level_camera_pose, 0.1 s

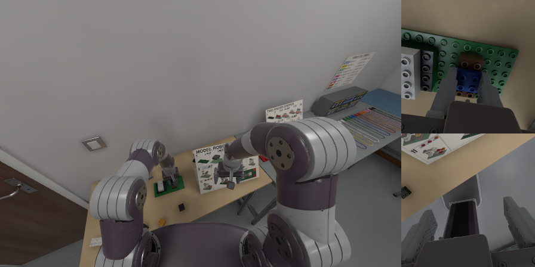R 123 600 303, 0 100 0, 100 0 1, 94. L -180 829 410, 0 100 0, 95 0 32, 31. Base. Camera 867, 0 69 72, 100 0 0
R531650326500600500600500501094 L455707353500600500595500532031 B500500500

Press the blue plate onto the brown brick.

L455707353500600500595500532023
